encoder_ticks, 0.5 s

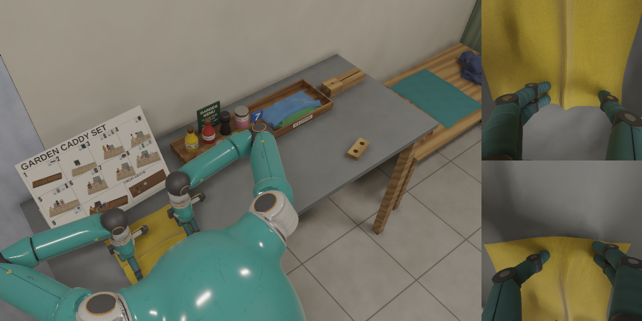R joints 90 56 -68 133 -100 91 96, 349 -106 839, 2 1 -100, -100 -1 -2, 66, tips 0 -27 145, 12 54 147, -12 58 147. L joints 95 54 -73 134 -101 88 -79, 344 92 840, 5 -1 -100, -100 0 -5, 74, tips 0 66 147, 12 -24 146, -12 -24 146. Torso joints 415. Base. Camera -420 228 2074, 54 -39 -74, -59 -80 0
3075,2688,1269,3564,910,3079,3135,66,0,-27,145,12,54,147,-12,58,147,3127,2667,1216,3574,902,3051,1145,74,0,66,147,12,-24,146,-12,-24,146,415,0,0,2048

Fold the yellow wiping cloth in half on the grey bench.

3071,2685,1267,3589,904,3084,3162,67,0,-27,145,12,58,147,-12,58,147,3124,2663,1212,3598,891,3056,1172,80,0,73,145,12,-24,146,-12,-24,146,415,0,0,2048
